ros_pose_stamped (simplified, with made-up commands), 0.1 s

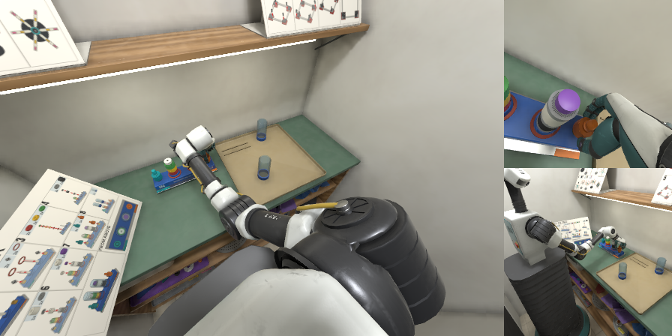R 629 -221 78, -1 0 -100, 91 -42 -1, 37, tips 14 20 124, 24 72 125, 6 73 126, -10 42 59, -22 41 53. Base. Head -38 50. Camera 59 -50 669, 49 -40 -77, -62 -79 1
pose: {position: {x: 0.6290, y: -0.2214, z: 0.0779}, orientation: {x: -0.842, y: -0.539, z: 0.003, w: 0.003}}
gripper: {position: 0.0375}
thumb: {thumb_x: 0.0139, thumb_y: 0.0202, thumb_z: 0.1245}
index: {index_x: 0.0236, index_y: 0.0722, index_z: 0.1252}
middle: {middle_x: 0.0062, middle_y: 0.0732, middle_z: 0.1256}
ring: {ring_x: -0.0098, ring_y: 0.0417, ring_z: 0.0589}
little: {little_x: -0.0220, little_y: 0.0410, little_z: 0.0534}
base: {forward: 0.0000, left: 0.0000, turn_left: 0.000}
head: {pan: -0.664, tilt: 0.872}

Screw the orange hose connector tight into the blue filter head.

pose: {position: {x: 0.6293, y: -0.2218, z: 0.0780}, orientation: {x: -0.687, y: -0.727, z: -0.002, w: 0.001}}
gripper: {position: 0.0371}
thumb: {thumb_x: 0.0139, thumb_y: 0.0206, thumb_z: 0.1245}
index: {index_x: 0.0236, index_y: 0.0725, index_z: 0.1252}
middle: {middle_x: 0.0062, middle_y: 0.0737, middle_z: 0.1256}
ring: {ring_x: -0.0099, ring_y: 0.0408, ring_z: 0.0647}
little: {little_x: -0.0212, little_y: 0.0391, little_z: 0.0581}
base: {forward: 0.0000, left: 0.0001, turn_left: 0.000}
